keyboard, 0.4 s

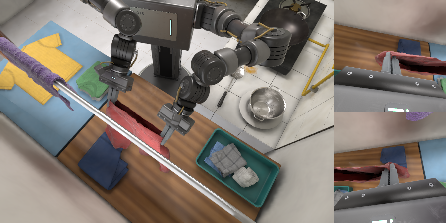R -214 673 306, -32 68 -67, -89 3 45, 2. L -22 674 168, -46 67 -58, -78 0 63, 2. Base. Camera 1751, -1 93 38, 100 1 0

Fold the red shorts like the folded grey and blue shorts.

R> d27 f30 w38 i2 q1 l2 x2 L> d27 f30 w38 i2 e1 l1 x2
